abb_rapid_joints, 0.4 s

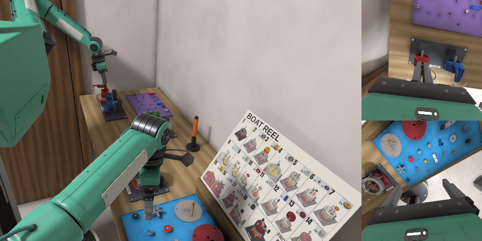R joints 69 53 -69 115 -100 98 -121, 517 -256 998, 0 0 -100, 0 -100 0, 110. L joints 52 124 -90 120 90 -43 18, 231 654 939, 16 6 -99, 36 -93 0, 6. Torso joints 680. Base. Camera 530 -764 1536, 9 86 -50, 100 -6 8
T_ROB_R: MoveAbsJ [69.2,53.5,-69.4,115.2,-99.6,98.3,-121.1], vmax, fine, tool0;
T_ROB_R: g_MoveTo 110.0;
T_ROB_L: MoveAbsJ [52.1,124.4,-89.7,119.9,89.6,-43.0,17.9], vmax, fine, tool0;
T_ROB_L: g_MoveTo 5.6;
Set_torso [680.5];
Set_base [0.0,0.0,0.0];

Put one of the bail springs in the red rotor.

T_ROB_L: MoveAbsJ [51.9,124.2,-90.6,120.0,88.8,-42.0,18.4], vmax, fine, tool0;
